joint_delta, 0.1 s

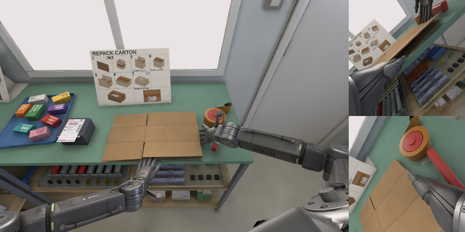R joints 19 62 -48 102 39 -26 152, 526 -268 906, 60 76 -26, 34 -53 -78, 26, tips 46 87 62, 23 120 81, 3 132 82, -15 125 78, -34 104 70. L joints 50 20 -104 93 -1 -52 86, 433 -47 799, 10 -11 -99, -89 44 -14, 25, tips 47 -87 62, 22 -119 82, 3 -130 84, -15 -121 82, -33 -103 71. Torso joints 817. Base. Head -21 46. Camera 123 -33 1488, 64 -25 -72, -36 -93 0

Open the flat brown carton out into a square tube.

R513497509523499462507498t501500500i500500500m501495506r494496502l500498502 L512488489473573519471485t500500500i499502502m503527521r501511510l500501500 T499 B500500500
